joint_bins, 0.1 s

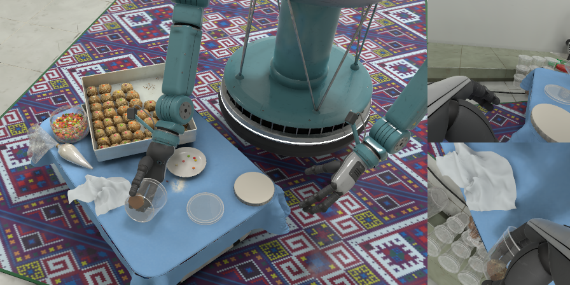R joints 30 4 -9 40 37 13 155, 594 -275 82, 100 -7 3, 3 1 -100, 30, tips 14 25 124, 21 68 125, 4 71 125. L joints 31 18 -64 41 25 30 63, 420 88 38, 4 -76 -65, -100 -4 -1, 92, tips 15 7 124, 21 -100 125, 4 -100 125. Torso joints 24. Camera 1102 39 851, -67 -18 -72, -28 96 2

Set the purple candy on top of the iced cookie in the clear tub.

126 120 148 140 124 109 113 41 128 128 128 128 128 128 128 128 128 128 128 128 128 128 128 128 244 128 128 128 128 128 128 128 128 128 128
